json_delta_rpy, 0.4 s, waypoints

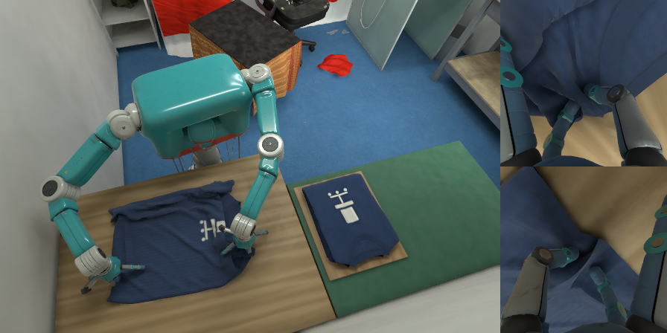R 463 -492 15, 0 -2 -100, -98 22 0, 23, tips 0 -17 123, 95 0 110, 0 20 123, -94 0 110. L 555 -14 14, 1 0 -100, -100 -4 -1, 11, tips 0 10 123, 95 0 110, 0 -15 123, -96 0 108. Base. Camera 834 -116 1132, -46 20 -86, 41 91 0

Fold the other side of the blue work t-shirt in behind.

{"right": {"position": {"x": -0.8, "y": -0.2, "z": -3.1}, "rotation": {"roll": 0.1, "pitch": 0.2, "yaw": 0.0}, "grip": 0.08, "thumb": {"thumb_x": 0.0, "thumb_y": 6.2, "thumb_z": 0.2}, "index": {"index_x": 2.2, "index_y": 0.0, "index_z": -2.1}, "middle": {"middle_x": 0.0, "middle_y": -7.0, "middle_z": 0.1}, "ring": {"ring_x": -2.7, "ring_y": 0.0, "ring_z": -2.6}}, "left": {"position": {"x": -0.7, "y": -0.4, "z": -2.9}, "rotation": {"roll": 0.1, "pitch": 0.3, "yaw": 0.0}, "grip": 0.00, "thumb": {"thumb_x": 0.0, "thumb_y": -7.7, "thumb_z": 0.0}, "index": {"index_x": 1.1, "index_y": 0.0, "index_z": -2.0}, "middle": {"middle_x": 0.0, "middle_y": 5.2, "middle_z": -0.1}, "ring": {"ring_x": 0.1, "ring_y": 0.0, "ring_z": 0.1}}, "base": {"forward": 0.1, "left": 0.0, "turn_left": 0.0}}
